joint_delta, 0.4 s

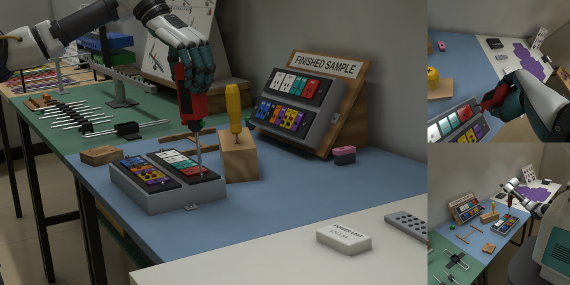R joints 32 35 75 4 -85 45, 519 -567 228, -1 1 -100, 54 -84 -1, 36, tips 16 20 124, 21 71 125, 4 72 125, -12 69 122, -27 68 110. Torso joints 443. Base. Camera 50 -1807 455, 36 90 -25, 91 -40 -10

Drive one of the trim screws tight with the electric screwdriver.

R494496487497518503485t501530491i499484496m500491497r500497499l500500500 B500500500
